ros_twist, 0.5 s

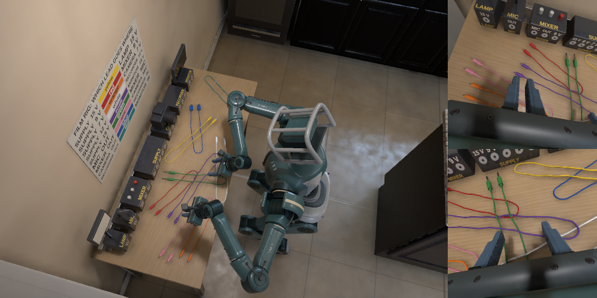R 403 40 858, 71 0 -70, 0 -100 0, 65. L 441 328 985, 61 0 -79, 0 -100 0, 12. Base. Camera 195 705 2429, 10 -44 -89, -97 -26 2

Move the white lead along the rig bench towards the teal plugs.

right_twist: {linear: {x: 0.000, y: 0.000, z: 0.000}, angular: {x: 0.00, y: 0.00, z: 0.00}}
right_gripper: {position: 0.065}
left_twist: {linear: {x: 0.000, y: 0.000, z: 0.000}, angular: {x: 0.00, y: 0.00, z: 0.00}}
left_gripper: {position: 0.012}
cmd_vel: {linear: {x: -0.079, y: 0.089}, angular: {z: 0.006}}
